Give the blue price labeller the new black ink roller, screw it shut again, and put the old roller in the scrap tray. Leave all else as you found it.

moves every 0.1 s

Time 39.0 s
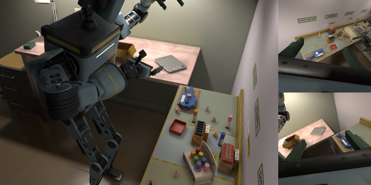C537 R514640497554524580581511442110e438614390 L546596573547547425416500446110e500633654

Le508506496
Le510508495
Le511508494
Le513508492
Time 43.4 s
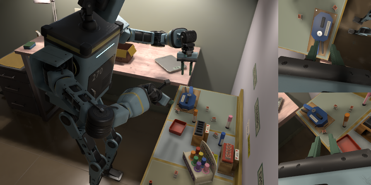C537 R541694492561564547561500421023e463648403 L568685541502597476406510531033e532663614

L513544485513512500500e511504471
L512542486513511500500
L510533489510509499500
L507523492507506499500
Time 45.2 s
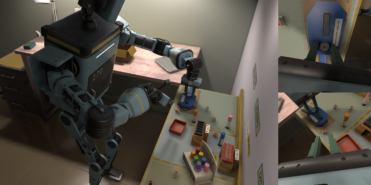C537 R541694492561564547561500421023e463648403 L575719534500600500415500552033e534669600

L500500500
hold
L500500500500500500481
hold
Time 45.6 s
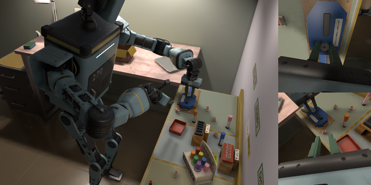C537 R541694492561564547561500421023e463648403 L575719534500600500415500552024e534669600

hold
hold
L500500500500497500500
L500500500500478500500
L500500499500459500500
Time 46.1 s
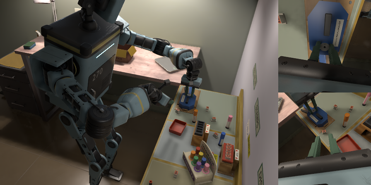C537 R541694492561564547561500421023e463648403 L575719534500600500409500541024e534670600

L500500499500449500500
L500500500500447500500
L500500500499448500500
L500500500499447500500e495511495
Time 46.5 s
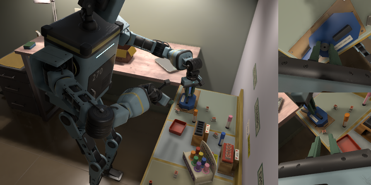C537 R541694492561564547561500421023e463648403 L575719534500600500406500466024e533673599

L500500499500448500500
L500499499500447500500
L501500500499447500500
L501500500499447500500
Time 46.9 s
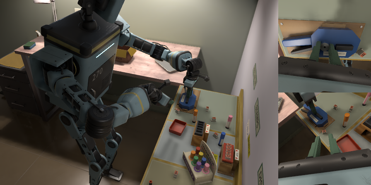C537 R541694492561564547561500421023e463648403 L575719534500600500457500410024e531677596

L500499500499448500500
L500500500499447500500e493513492
L501500500499447500500
L500500499500447500500e498505496
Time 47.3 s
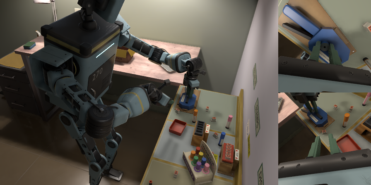C537 R541694492561564547561500421023e463647403 L575719534500600500533500405024e528682593

L501500500500447500500
L501500500499448500500e500500501
L500500500499448499500e501498503
L500500500499447499500e500500501
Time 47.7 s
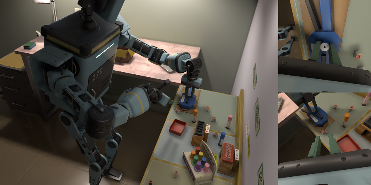C537 R541694492561564547561500421023e463648403 L575719534500600500589500455024e528682593

L500500500499447500500
L500500500500451500500
L500500500500469500500
L500500500500488500500
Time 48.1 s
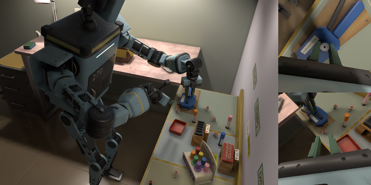C537 R541694492561564547561500421023e463648403 L575719534500600500599500516024e527685591

hold
hold
L500500500500501499510
L500500500500501499508
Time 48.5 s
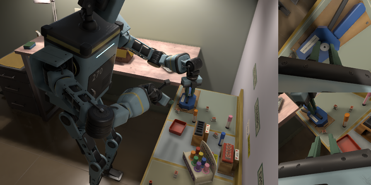C537 R541694492561564547561500421023e463648403 L575719534500600500598500521030e527685591

L500500500
L500500500500500500500
L500500500500504500500
L500500500500522500500e507488509
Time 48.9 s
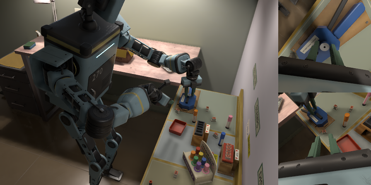C537 R541694492561564547561500421023e463648403 L575719534500600500598500518032e527685591

L500500499500542500500e513477516
L501499501500552500500e513475516
L500500501501553500500
L500500500500554500500
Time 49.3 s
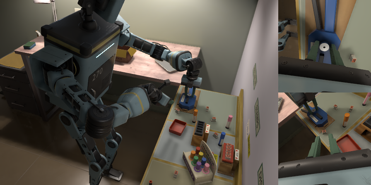C537 R541694492561564547561500421023e463648403 L575719534500600500587500451032e531676597

L499500500500554501500
L499500500500554500500
L500500500500553500500
L500500500500553500500
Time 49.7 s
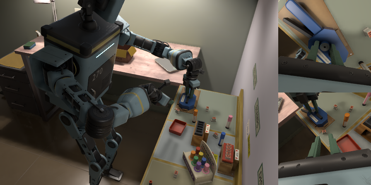C537 R541694492561564547561500421023e463648403 L575719534500600500535500406032e533672599

L500499500500554500500
L500500500500554500500
L500500500500554500500
L500500500500554499500
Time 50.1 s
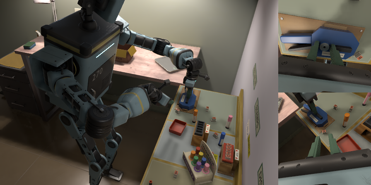C537 R541694492561564547561500421023e463648403 L575719534500600500449500414032e534668600

L500500500500555499500
L500500500501554500500
L500500500501554500500
L500500500500554500500
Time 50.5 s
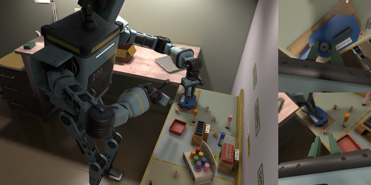C537 R541694492561564547561500421023e463648403 L575719533500600500403500477032e536665601

L500500500500553500500
L500500500500554500500
L500500500500554500500
L500500500500554500500
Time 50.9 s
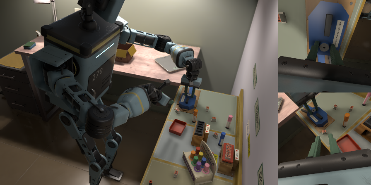C537 R541694492561564547561500421023e463648403 L575719534500600500416500554032e536662602

L500500500500554500500
L500500500500555500500
L500499500500554500500
L500500500501553500500
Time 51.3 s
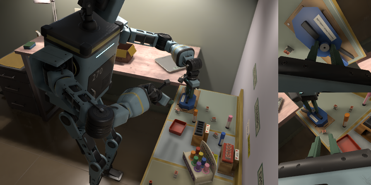C537 R541694492561564547561500421023e463648403 L575719533500600500480500598032e537660602

L500500500501554500500
L500500500500554500500
L500500501500550500500
L500500500500532500500
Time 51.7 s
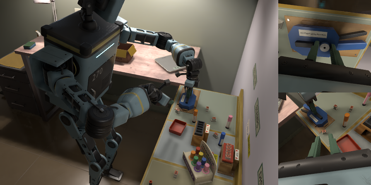C537 R541694492561564547561500421023e463648403 L575719534500600500547500588032e538658602

hold
L500500500500502500500
L500500500
hold
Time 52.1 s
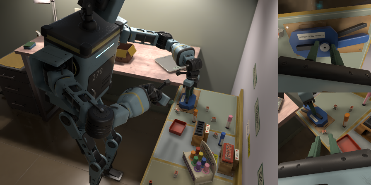C537 R541694492561564547561500421023e463648403 L575719534500600500563500578032e538658602

L500500500500500500482
hold
hold
hold
L500500500500496500500
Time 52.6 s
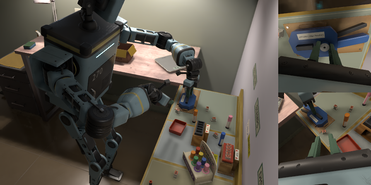C537 R541694492561564547561500421023e463648403 L575719534500600500563500577024e538658602

L500500500500477500500
L500500500500456500500
L500500500500447500500
L500500500500445500500
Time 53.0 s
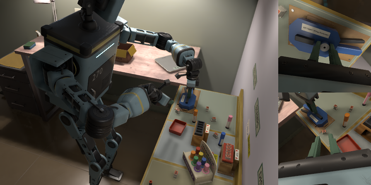C537 R541694492561564547561500421023e463648403 L575719534500600500515500599024e538659602

L500500500500445500500
L500500500499444500500
L500500500499444500500
L500500500499444500500
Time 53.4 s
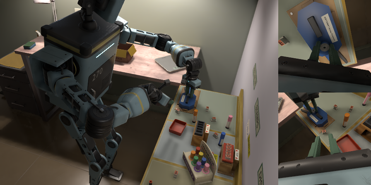C537 R541694492561564547561500421023e463648403 L575719534500600500438500579024e537661602

L500500500499444500500
L500500500499444500500
L500501500499444500500
L500501500500444500500
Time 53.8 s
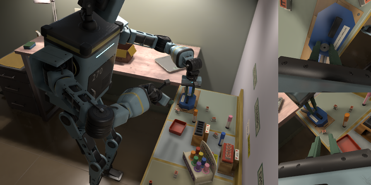C537 R541694492561564547561500421023e463648403 L575719534500600500400500507024e536664601

L500501500500445500500
L500500500499445500500
L500500500499444500500
L500500500500444500500
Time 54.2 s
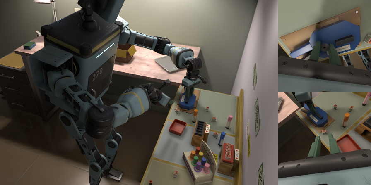C537 R541694492561564547561500421023e463648403 L575719534500600500427500432024e535667601

L500500500500444500500
L500500500500445500500
L500500499499444500500
L500500499499445500500
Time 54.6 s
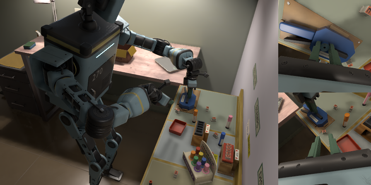C537 R541694492561564547561500421023e463648403 L575719534500600500500500400024e534670599

L500500499499445500500
L500500500499444500500
L500500499499444500500
L500500499499444500500
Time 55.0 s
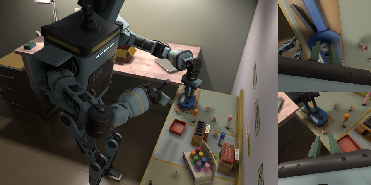C537 R541694492561564547561500421023e463648403 L575719534500600500573500432024e532674598

L500500500499444500500
L500500500499445499500e493514494
L501500499499444499500
L501501499499448500500
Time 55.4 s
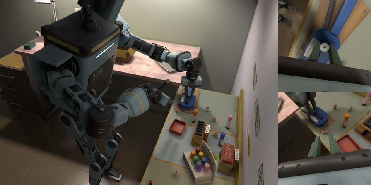C537 R541694492561564547561500421023e463647403 L575719534500600500600500508024e530679595

L501501500500467500500
hold
L500500500
L500500500500500499500
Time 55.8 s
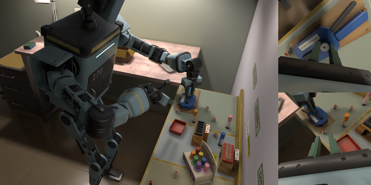C537 R541694492561564547561500421023e463648403 L575719534499600500593501536024e529681594

hold
L500500500500500499510
L500500500500500499507
hold
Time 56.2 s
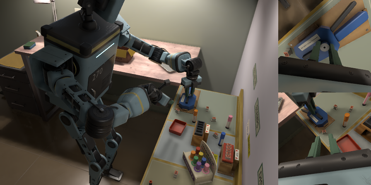C537 R541694492561564547561500421023e463648403 L575719534500600500593500536024e529681594

hold
hold
hold
L500500500500504500500
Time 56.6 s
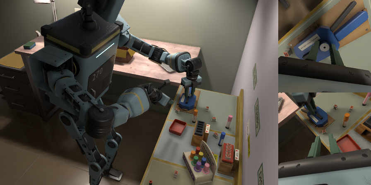C537 R541694492561564547561500421023e463648403 L575719534500600500593500536031e529681594

L500500500500523500500
L500500500501544500500
L500500500501554500500
L500500501500556500500
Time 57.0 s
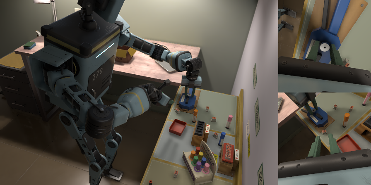C537 R541694492561564547561500421023e463647403 L575719534500600500596500473031e531678596

L500500500500556500500
L500500500501556500500
L500500500501556500500
L500500500500555500500
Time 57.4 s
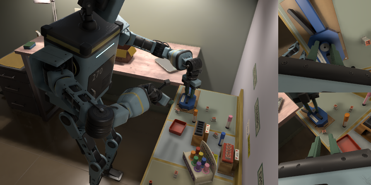C537 R541694492561564547561500421023e463648403 L575719534500600500545500411031e533673598

L500500500500556500500
L500500500500556500500
L500500500500556500500
L500500500500556500500
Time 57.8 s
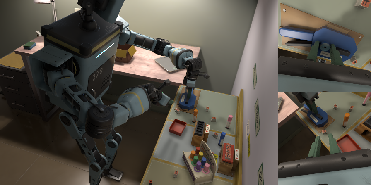C537 R541694492561564547561500421023e463648403 L575719534500600500465500406031e534669600

L500500500501556500500
L500500500501556500500
L500500500500557500500
L500500501500556500500
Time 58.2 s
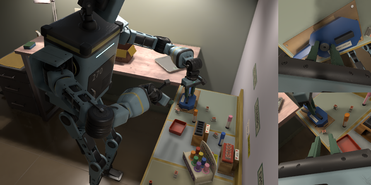C537 R541694492561564547561500421023e463648403 L575719534500600500407500463031e535666601

L500500501500555500500
L500500500500555500500
L499500500500556500500
L500500499500557500500
